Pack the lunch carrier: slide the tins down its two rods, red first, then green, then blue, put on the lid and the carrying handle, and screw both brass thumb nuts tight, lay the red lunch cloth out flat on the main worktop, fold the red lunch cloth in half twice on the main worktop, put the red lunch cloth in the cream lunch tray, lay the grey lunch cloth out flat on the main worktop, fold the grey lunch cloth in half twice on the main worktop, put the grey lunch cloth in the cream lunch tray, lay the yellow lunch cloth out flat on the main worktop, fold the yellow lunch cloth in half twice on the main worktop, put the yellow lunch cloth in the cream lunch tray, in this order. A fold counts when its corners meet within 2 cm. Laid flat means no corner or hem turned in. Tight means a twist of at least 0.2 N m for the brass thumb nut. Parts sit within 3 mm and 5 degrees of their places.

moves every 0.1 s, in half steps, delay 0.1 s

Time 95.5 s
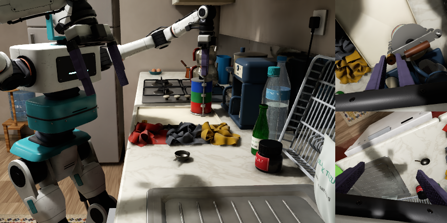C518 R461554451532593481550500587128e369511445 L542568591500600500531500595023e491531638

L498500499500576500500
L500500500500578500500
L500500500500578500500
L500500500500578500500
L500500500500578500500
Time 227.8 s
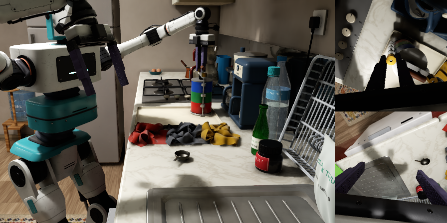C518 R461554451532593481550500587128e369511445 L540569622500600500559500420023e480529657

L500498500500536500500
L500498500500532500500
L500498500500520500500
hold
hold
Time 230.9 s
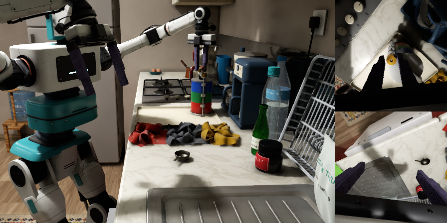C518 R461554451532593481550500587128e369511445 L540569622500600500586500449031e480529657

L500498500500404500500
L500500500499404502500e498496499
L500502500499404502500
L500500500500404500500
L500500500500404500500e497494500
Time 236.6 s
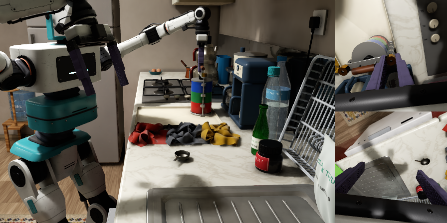C518 R461554451532593481550500587128e369511445 L540569622500600500510500600022e479527657

L500500500500536500500e497496500
L500500500500538500500
L500500500500538500500
L500500500498538499500
L500500500498538499500
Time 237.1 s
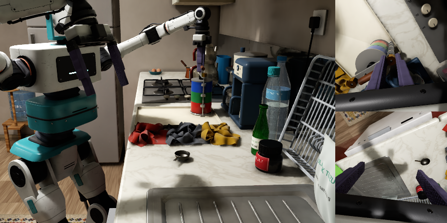C518 R461554451532593481550500587128e369511445 L540569622500600500542500591022e479527657

L500500500500536500500
L500500500500536500500
L500500500500538500500
L500500500500536500500
L500500500500528500500e497494500
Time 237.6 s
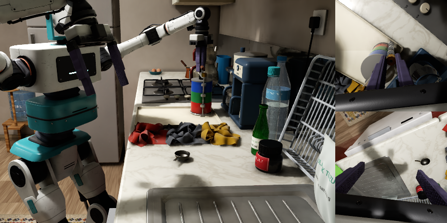C518 R461554451532593481550500587128e369511445 L540569622500600500570500572022e480528657

L498500499500520500500
L498500499500514500500
L497500500500514500500
L499500502502514501500
L497500503502514501500
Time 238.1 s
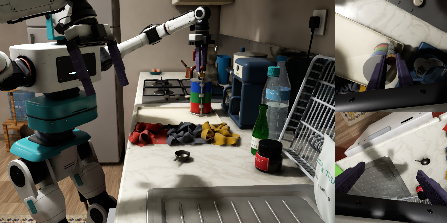C518 R461554451532593481550500587128e369511445 L540569621501600499581500559022e479528657

L497500503500522500500
L497500503500532500500
L499500502500534500500
L500500503500534500500
L500500503500536500500
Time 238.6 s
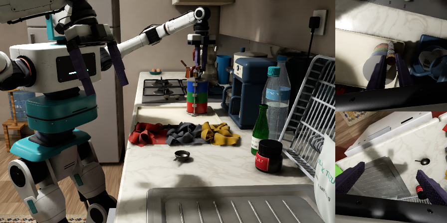C518 R461554451532593481550500587128e369511445 L540569621500600500593500537022e480528657

L499500502500536500500
L500500500500536500500
L500500500500536500500
L500500503500536500500e496496502
L500500503500536500500
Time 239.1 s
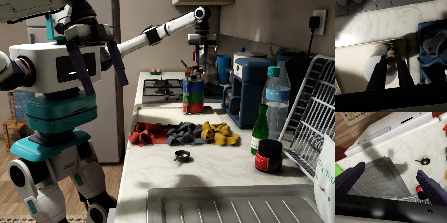C518 R461554451532593481550500587128e369511445 L540569621500600500600500503022e480529657

L500500500500536500500
L500500500500536500500
L502500501500536500500
L502500504501536498500
L502502504501536498500
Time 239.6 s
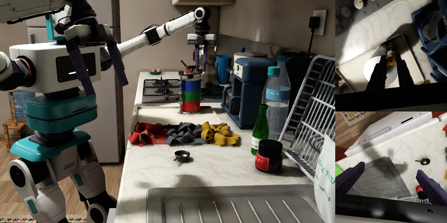C518 R460554451532593481550500587128e369511445 L540569621500600499595500470022e480529657

L502502504503536500500
L502502504503528500500
L502502504500518500500
L502502504500514500500
L502502504500514500500
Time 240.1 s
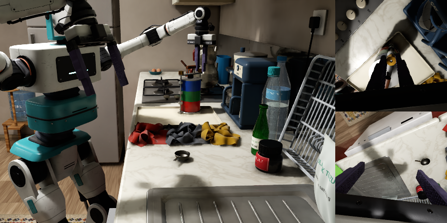C518 R460554451532593481550500587128e369511445 L540569621500600499585500448022e480530657

L502502504500514500500
L500502503500514500500
L500502503503514500500e497492500
L500502503503514500500
L502502504500514500500
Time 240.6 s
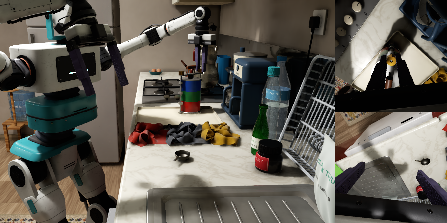C518 R461554451532593481550500587128e369511445 L540569621500600500579500438022e480529657

L502502504500514500500
L501502506502512501500
L499502504502514501500
L499502504500524500500
L499502504501530498500
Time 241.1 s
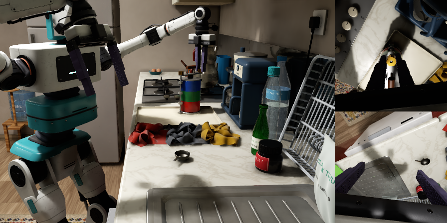C518 R461554451532593481550500587128e369511444 L540569621500600499570500428023e480529657

L499502504502526501500
L497502503502518501500
L497502503502514501500
L497502503502512501500
L497502503502512501500
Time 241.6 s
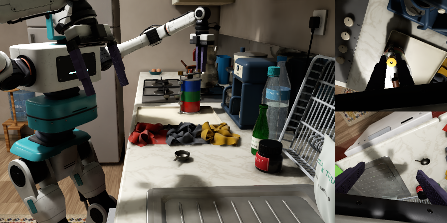C518 R461554451532593481550500587128e369511444 L540569621500600499555499416023e480529657

L497502503502514501500
L497502503502522501500
L497502503502528501500
L497502503502520501500
hold
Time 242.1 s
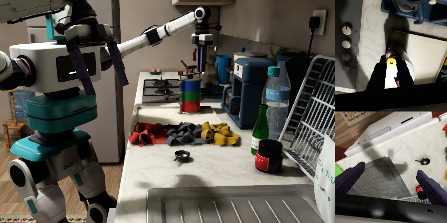C518 R461554451532593481550500587128e369511444 L541569621501600500538500408022e480530657

hold
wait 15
L500500500500500500500
hold
hold
hold
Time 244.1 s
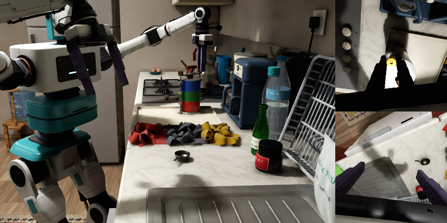C518 R461554451532593481550500587128e369511445 L541569621501600500537500407022e481530657

hold
hold
hold
hold
hold
L500500500500500500511
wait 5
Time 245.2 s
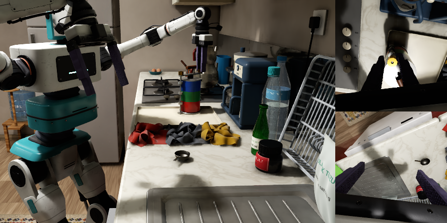C518 R461554451532593481550500587128e369511445 L541569621500600500537500407033e481530657

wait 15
L496500502499488502500
L494502501499476502500
L496502499500472500500
L497500497500472500500
L498500496500472500500
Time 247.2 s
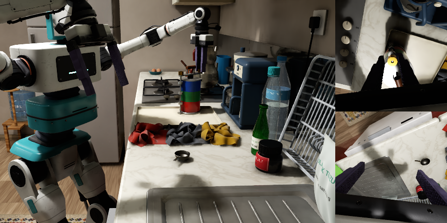C518 R461554451532593481550500587128e369511445 L540569621500600500550500413033e480530657

L498500496500474500500
L497500497500484500500
L498500499
hold
hold
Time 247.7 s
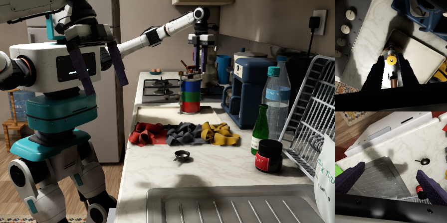C518 R461554451532593481550500587128e369511445 L539569620500600500565500424033e480530657

L500500500500466500500
L500500500500430500500e497494500
L500500500500418500500
L500500500500418500500
L500502500500418503500
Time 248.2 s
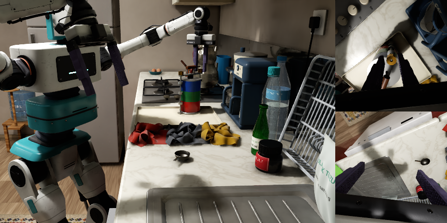C518 R461554451532593481550500587128e369511445 L539569620501600500593499463033e480530657

L500500500499418502500e498494499
L500500500500418500500
L499500502500424500500
L500500500500452500500
hold
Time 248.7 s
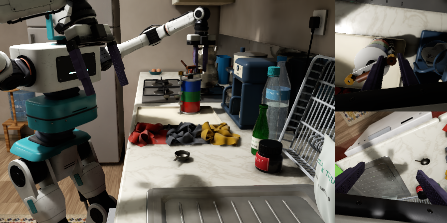C518 R461554451532593481550500587128e369511445 L539569620500600499594500535033e480529657

hold
hold
L500500500500500500497
L503500500500500500467
hold
L500500500
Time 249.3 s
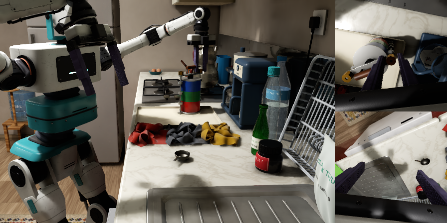C518 R461554451532593481550500587128e369511445 L540569620500600500593500538027e480529657

hold
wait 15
L500500500500506500500
L500500500500512500500
L500500500500516500500
L500500500500516500500
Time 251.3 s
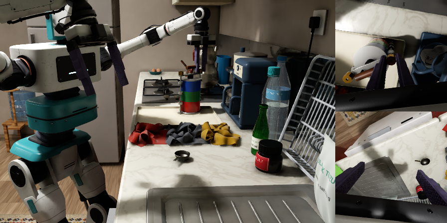C518 R461554451532593481550500587128e369511445 L540569620500600500594500534023e480529657

L500500500500514500500
hold
L500500500500506500500
L500500500500506500500
L500500500500506500500
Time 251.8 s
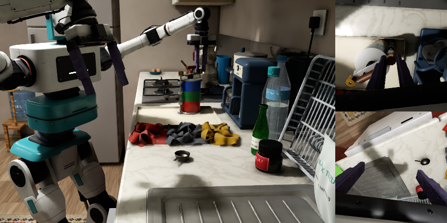C518 R461554451532593481550500587128e369511445 L540569620500600500597500525023e480529657

L500500500500506500500
hold
hold
L500500500500508500500
L500500500500514500500
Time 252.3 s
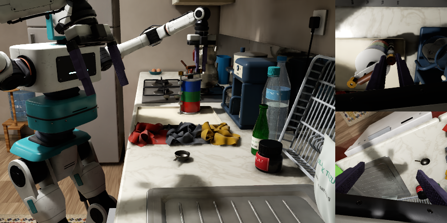C518 R461554451532593481550500587128e369511445 L540569620500600500598500521023e480530657

L500500500500516500500
L500500500500516500500
L500500500500516500500
L500500500500514500500e497494500
L500500500500510500500
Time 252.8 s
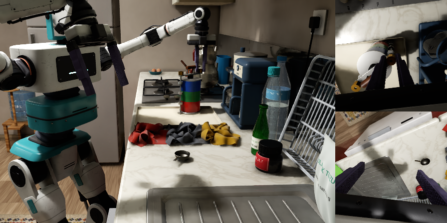C518 R461554451532593481550500587128e369511445 L540569620500600500600500508022e480530657

hold
hold
hold
hold
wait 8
L500500500500506500500
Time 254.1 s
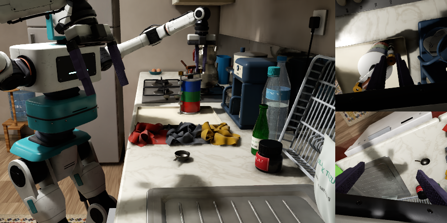C518 R461554451532593481550500587128e369511445 L540569620500600500600500504022e480529657

L500500500500510500500
L500500500500510500500
L500500500500510500500
L500500500500508500500
L499500502500508500500
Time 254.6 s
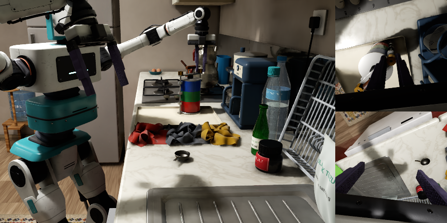C518 R461554451532593481550500587128e369511445 L540569620500600500600500498022e480529657

hold
L500500503500504500500
L500500503502504501500
L500500503502506501500
hold
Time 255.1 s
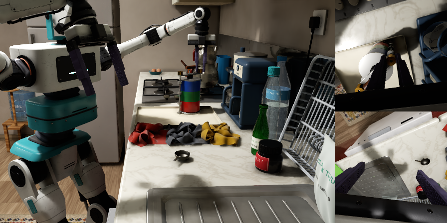C518 R461554451532593481550500587128e369511445 L540569620500600499600500495022e480529657

hold
hold
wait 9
L500500503500506500500
L500500503500512500500
L500500503500514500500
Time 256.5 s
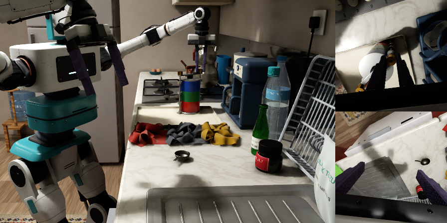C518 R461554451532593481550500587128e369511445 L540569620500600499600500493022e480529657

L501500506501514498500
L501500506503512500500
hold
L500500503502506501500
L500500503500506500500
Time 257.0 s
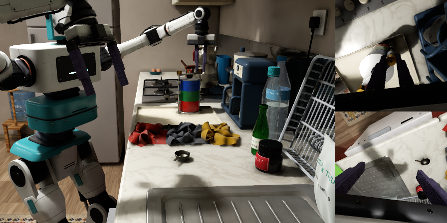C518 R461554451532593481550500587128e369511445 L540569620500600499599500484022e480530657

L500500503501506498500
L502500504501506498500
hold
hold
hold
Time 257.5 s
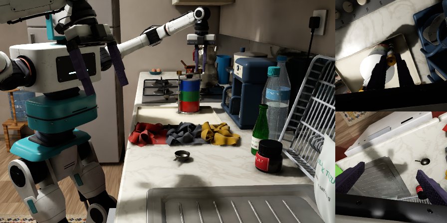C518 R461554451532593481550500587128e369511445 L540569620500600499598500480022e480530657

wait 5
L500500500500500500500
hold
hold
hold
L500500503500500500511
hold
hold
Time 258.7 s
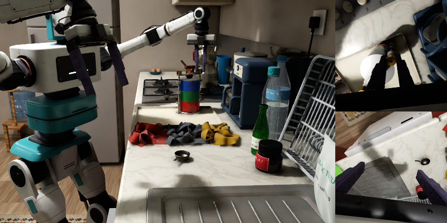C518 R461554451532593481550500587128e369511445 L539569620500600500598500480022e480530657

hold
hold
hold
L502494501
L500488503500504500500
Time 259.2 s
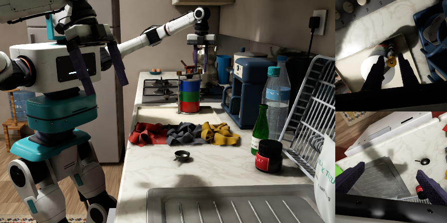C518 R461554451532593481550500587128e369511445 L540569620500600500598500480033e480530657

L500488500500512500500
L501490498500520500500
L501494498500528500500
L498498499500532500500
L498498499500532500500
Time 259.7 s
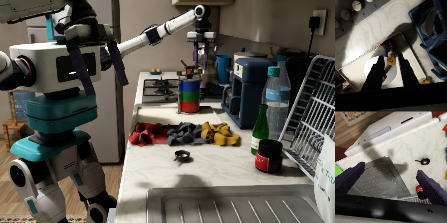C518 R461554451532593481550500587128e369511445 L540566620500600499593500463033e481529656

L498498499500532500500
L500496497500534500500
L500498497500534500500
L500498497501532498500
L500498500501532498500e497492500
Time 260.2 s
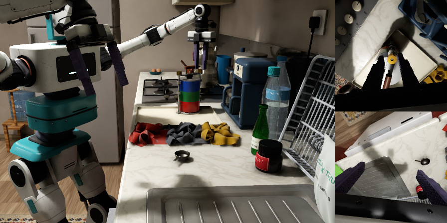C518 R461554451532593481550500587128e369511445 L539566619500600500577500436033e481529656

L500498500500532500500
L500496497500532500500
L498498496500530500500
L494498495500528500500
L482500491500516500500
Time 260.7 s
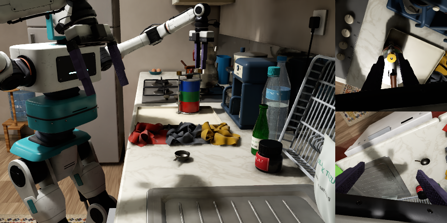C518 R461554451532593481550500587128e369511445 L539565619500600500555500416033e481528655

L470500483
L464498478500500500500
L462500477
L464504478
L468506482
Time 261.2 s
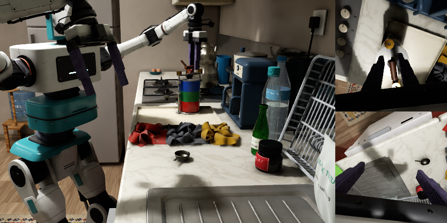C518 R461554451532593481550500587128e369511445 L530565614501600500551500414033e480530658

L477508487
L486508491
hold
hold
L500500500
hold
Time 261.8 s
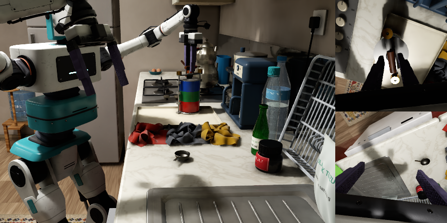C518 R461554451532593481550500587128e369511445 L526566611500600500551500414033e479531660

hold
L500500500500500500467
hold
hold
hold
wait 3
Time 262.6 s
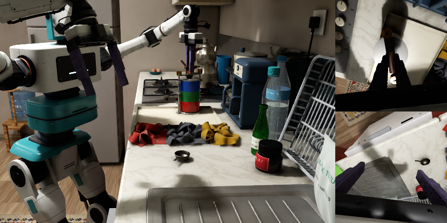C518 R461554451532593481550500587128e369511445 L526567611500600500551500414015e479531660

hold
L499496502
L500492500500496500500
L502488494500492500500
L503482490500488500500
L504482485500484500500
L505484484498482499500e503482487
L505486484498480499500
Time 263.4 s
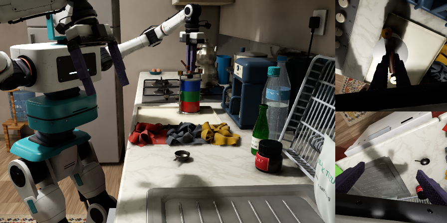C518 R461554452532593481550500587128e369511445 L527566609499600500558501419015e480530658

L506476487500480497500
L505478491501480498500
L507484495500480500500
L507492498500480500500
L508490496500480500500
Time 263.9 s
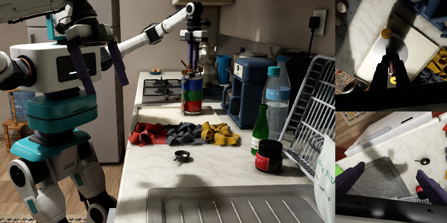C518 R461554451532593481550500587128e369511445 L530564607500600500573500431015e481527655

L507490495501480498500
L505490497500480500500
L506490499500480500500
L507490498500482500500
L507488498501482498500
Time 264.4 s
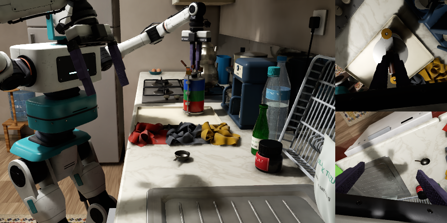C518 R461554451532593481550500587128e369511445 L532564606499600500585501447015e482526653

L507488498498480499500
L507488498500480500500
L507490498500480500500e498490493
L507490498501480498500e498488493
L508488499501480498500
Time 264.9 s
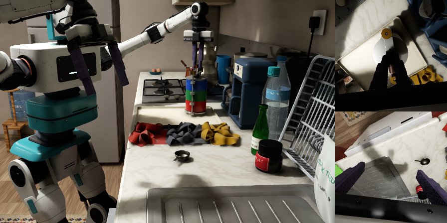C518 R461554451532593481550500587128e369511445 L535564606499600500593501464015e483525651

L508488499500480500500
L508492499500480500500
L508490499500480500500
L509488502500480500500
L509490502500480500500
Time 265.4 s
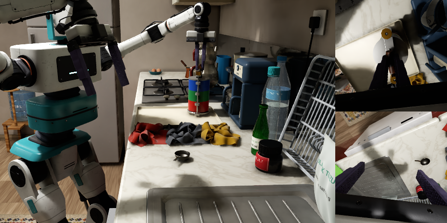C518 R461554451532593481550500587128e369511445 L538564605499600500599501483015e483524649

L507490501501480498500
L508490499501482498500
L507490501498484499500
L504490501498486499500
L500488500500492500500
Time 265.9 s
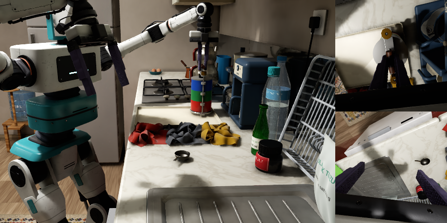C518 R461554451532593481550500587128e369511445 L541565606500600500600500501015e484524647

L498488499
L497488497500498500500
hold
hold
hold
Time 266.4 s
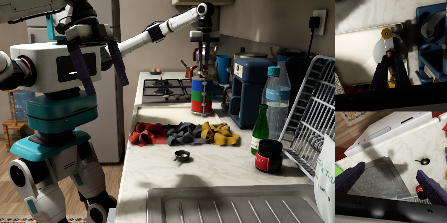C518 R461554451532593481550500587128e369511445 L541565606500600500600500506015e484524647

hold
hold
L496486499
hold
L496488499
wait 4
L496492499
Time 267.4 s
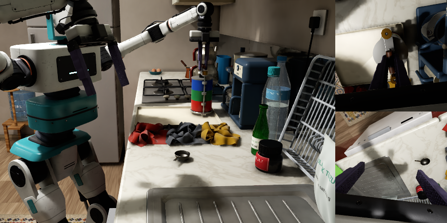C518 R461554451532593481550500587128e369511445 L541564606500600500600500505015e484524647

L496494499
L498494499
L498494499
L498494499
L496494499
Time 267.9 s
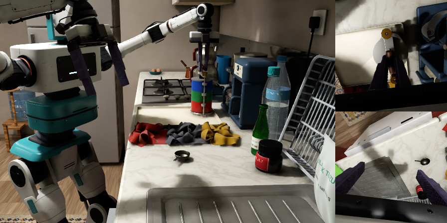C518 R461554451532593481550500587128e369511445 L541566606500600500600500506015e484525647

L496492499
L497492500
L498494499
L498494499
L498496499
